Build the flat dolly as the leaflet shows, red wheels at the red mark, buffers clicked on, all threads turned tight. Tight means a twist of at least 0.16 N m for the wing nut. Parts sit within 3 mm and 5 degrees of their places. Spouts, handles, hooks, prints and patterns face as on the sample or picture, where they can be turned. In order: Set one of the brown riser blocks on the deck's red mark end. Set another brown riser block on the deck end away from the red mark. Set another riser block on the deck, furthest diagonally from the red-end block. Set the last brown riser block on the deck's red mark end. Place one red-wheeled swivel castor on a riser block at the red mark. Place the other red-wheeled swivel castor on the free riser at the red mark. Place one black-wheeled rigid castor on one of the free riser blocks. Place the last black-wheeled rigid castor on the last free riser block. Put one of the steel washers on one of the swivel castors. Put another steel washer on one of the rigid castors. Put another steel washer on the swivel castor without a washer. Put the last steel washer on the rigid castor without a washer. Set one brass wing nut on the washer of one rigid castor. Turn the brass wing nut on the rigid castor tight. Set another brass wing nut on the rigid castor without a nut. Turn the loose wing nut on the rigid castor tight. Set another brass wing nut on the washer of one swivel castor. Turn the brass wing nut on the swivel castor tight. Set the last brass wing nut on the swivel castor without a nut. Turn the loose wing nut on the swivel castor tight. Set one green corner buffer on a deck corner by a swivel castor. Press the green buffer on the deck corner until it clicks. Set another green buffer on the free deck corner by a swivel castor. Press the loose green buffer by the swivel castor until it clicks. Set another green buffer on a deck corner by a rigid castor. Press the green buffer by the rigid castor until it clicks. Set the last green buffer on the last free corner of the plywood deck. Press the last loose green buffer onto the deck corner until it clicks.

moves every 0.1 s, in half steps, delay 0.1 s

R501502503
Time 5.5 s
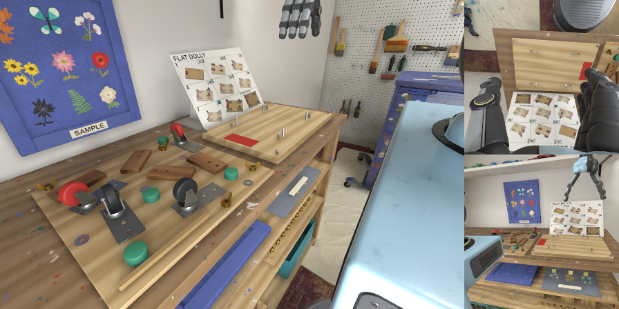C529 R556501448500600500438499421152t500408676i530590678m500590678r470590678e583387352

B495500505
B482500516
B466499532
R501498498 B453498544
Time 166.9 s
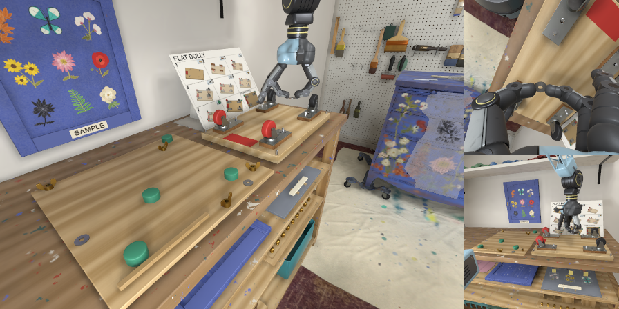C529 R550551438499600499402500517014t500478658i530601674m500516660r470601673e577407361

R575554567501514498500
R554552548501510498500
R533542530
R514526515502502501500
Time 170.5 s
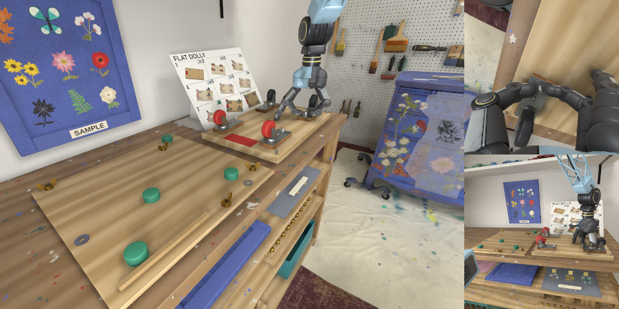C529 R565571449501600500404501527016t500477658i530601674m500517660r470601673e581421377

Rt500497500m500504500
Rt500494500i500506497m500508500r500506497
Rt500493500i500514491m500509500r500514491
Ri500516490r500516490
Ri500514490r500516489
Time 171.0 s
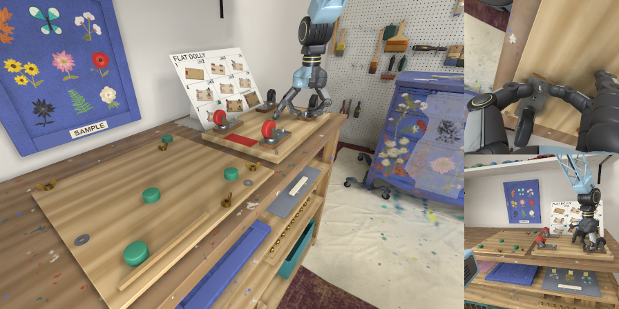C529 R565571449501600500404501527029t500472658i530609669m500524660r470609669e581421377

Rt500499500i500511491r500512491
R499504502t500501500r500507494
R500502497500502500500r500503497
R499496492500506500500i500506494r500503497
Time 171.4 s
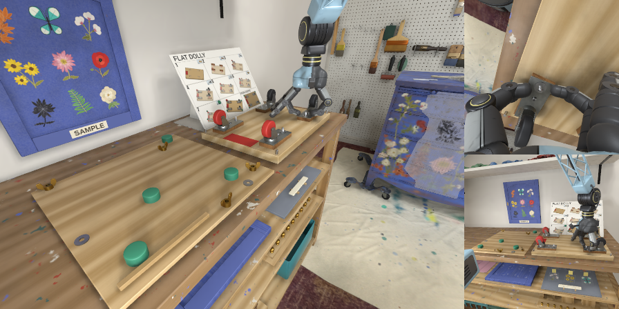C529 R565572448501600500404501527032t500470658i530618663m500526660r470622660e581421377

R498484472500516500500r500505496
R496472446500530500500
R492464417500546500500r500503497
R488464392499560502500i500506494
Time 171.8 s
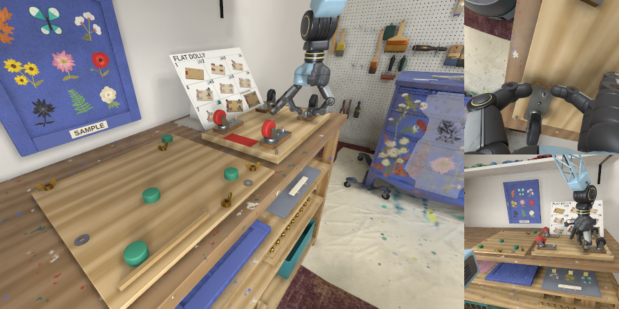C529 R564567440500600501409500542032t500471658i530618662m500526660r470625657e580416372

R478474375499570502500e443408365
R471486370497576500500
R462496376497576500500
R460502386497574500500
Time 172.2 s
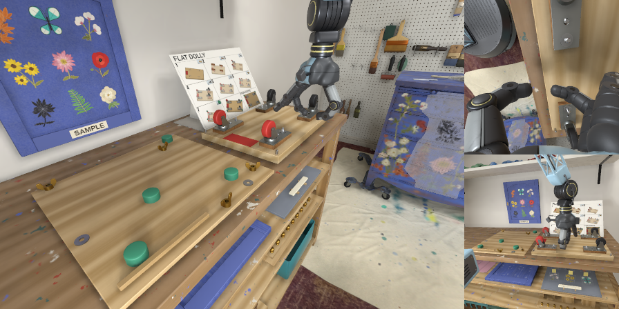C529 R558562411500600501447499585032t500471658i530619662m500526660r470625657e570401351

R456504399498570499500
R452504408498566499500
R449504416497562500500
R447504422497560500500
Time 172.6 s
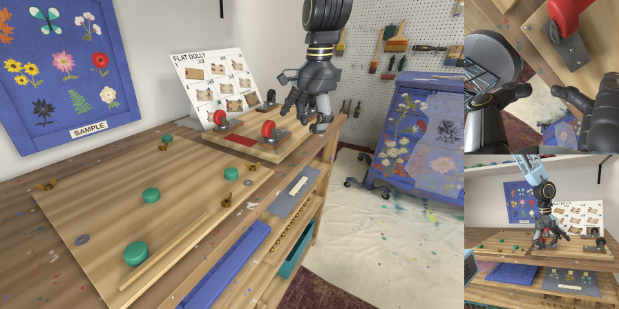C529 R549561390500600501494499600032t500471658i530619662m500526660r470625657e561396337

R443504428497558500500
R439504433497556500500
R439504438497556500500
R436506441498556499500
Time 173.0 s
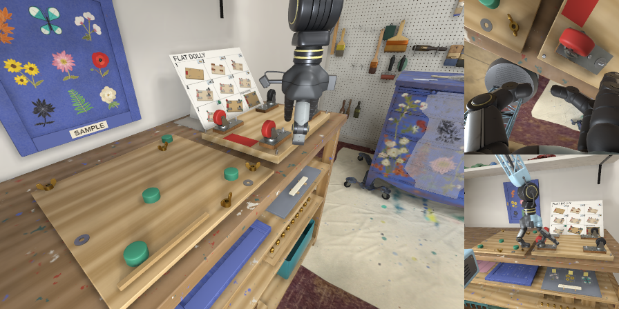C529 R538561377500600500530500595032t500471658i530619662m500526660r470625657e555395328

R430510444500556500500
R422518443500558500500
R419524445499560502500
R415534450499560502500
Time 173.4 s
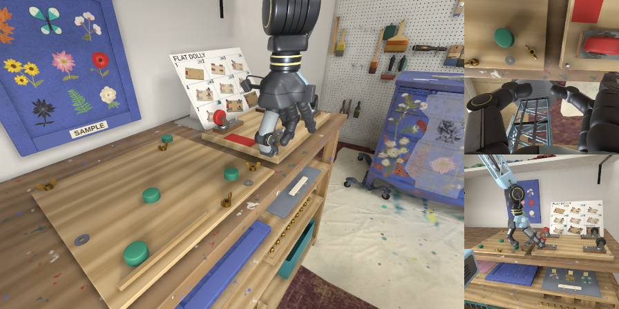C529 R523563365500600500566500575032t500471658i530619662m500526660r470625657e545396316

R419544458499554502500
R437546471500540500500
R460540484500526500500
R482526495499512502500
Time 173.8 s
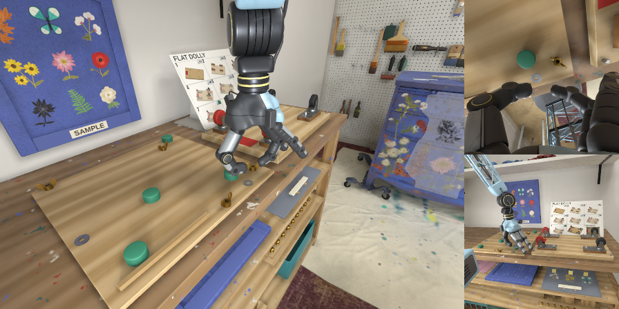C529 R508571356501600500588499547032t500471658i530619662m500526660r470625657e531402308

R493516500499504502500
hold
hold
hold
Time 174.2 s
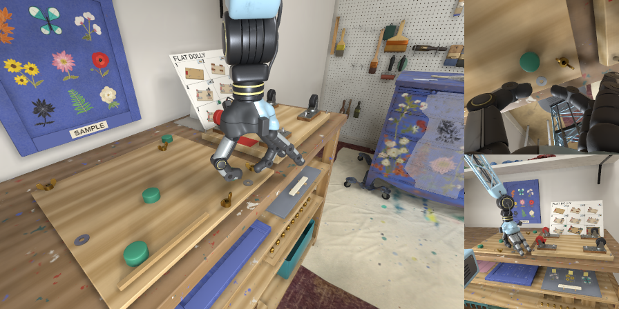C529 R507573355500600500590500544032t500471658i530619662m500526660r470625657e528404308

hold
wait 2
R502506504
hold
hold
